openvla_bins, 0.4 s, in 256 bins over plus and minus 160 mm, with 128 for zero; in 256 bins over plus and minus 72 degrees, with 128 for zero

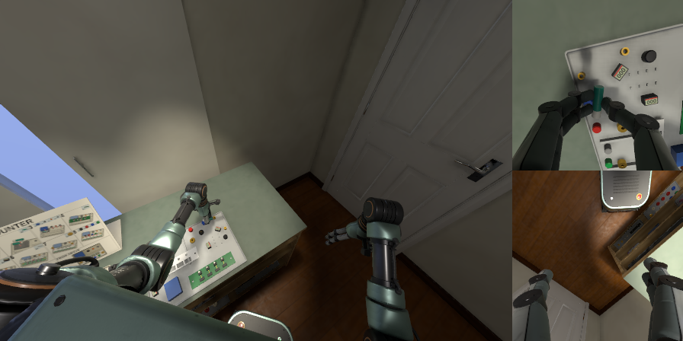R 346 275 638, 0 69 72, -97 -17 16, 126, tips 0 -75 146, 12 74 147, -12 74 147. L -250 248 884, 0 70 72, 28 69 -67, 8, tips 0 13 145, 12 -12 146, -12 -13 146. Base. Head 14 46. Camera 1664, 0 -69 -72

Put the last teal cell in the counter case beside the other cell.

130 128 129 128 128 128 255 128 128 128 128 128 128 128 128 128 130 128 128 128 128 128 0 128 128 128 128 128 128 128 128 128 109 147 128 128 128
